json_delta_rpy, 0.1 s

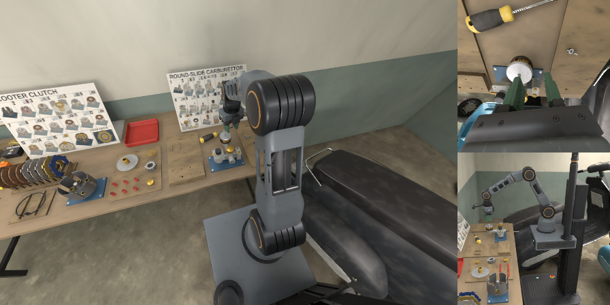R 515 -19 134, 0 1 -100, 24 -97 -1, 36. Base. Head -17 54. Camera 10 145 650, 57 -17 -80, -29 -96 0

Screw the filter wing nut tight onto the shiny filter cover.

{"arm": {"position": {"x": 3.1, "y": -13.6, "z": -5.2}, "rotation": {"roll": 0.0, "pitch": -0.2, "yaw": 7.4}, "grip": 0.15}}
